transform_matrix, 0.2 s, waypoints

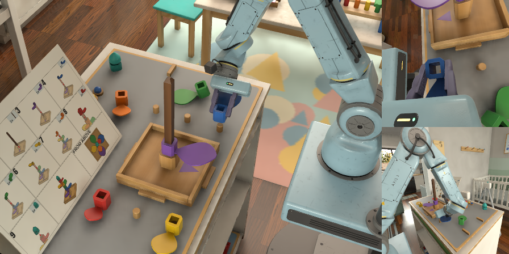R 422 72 84, -3 81 -59, 100 3 -2, 33. Base. Camera 116 1039 1036, 25 -66 -71, -93 -37 1
matrix: 0.000 0.999 -0.032 0.422 0.592 0.026 0.806 0.072 0.806 -0.019 -0.592 0.084; gripper: 0.033
base: 0.000 0.000 0.000

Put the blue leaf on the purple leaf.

matrix: -0.009 0.999 -0.036 0.430 0.583 0.035 0.812 0.083 0.813 -0.013 -0.583 0.125; gripper: 0.000
